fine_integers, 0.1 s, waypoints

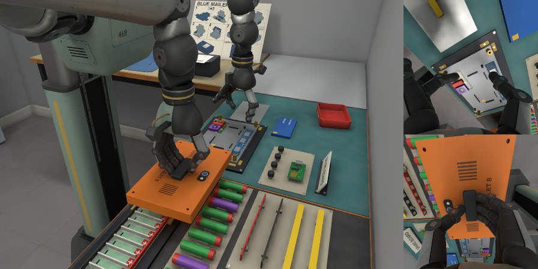R 414 -266 95, 1 1 -100, -100 0 -1, 18, tips 0 -19 145, 23 17 146, 0 18 146, -23 18 146. L 424 83 61, -1 1 -100, 83 -55 -1, 57, tips 0 44 143, 23 -103 129, 0 -31 132, -23 -98 133. Base. Camera 669 -722 467, -36 79 -50, 91 41 -1
41441,-26615,9485,-22134,22110,-29,1841,0,-1860,14477,2303,1742,14629,0,1751,14640,-2303,1753,14625,42379,8269,6125,-27587,-14843,49,5749,0,4443,14294,2303,-10253,12882,0,-3075,13164,-2303,-9815,13306,0,0,0

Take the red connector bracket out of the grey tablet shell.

41440,-26634,9514,-22069,22098,75,402,0,52,13676,2303,464,14146,0,587,14244,-2303,576,14227,39222,6563,6051,-25178,-18683,164,4170,0,3209,12876,2303,-10224,12915,0,-2707,13027,-2303,-10307,12821,-57,27,0
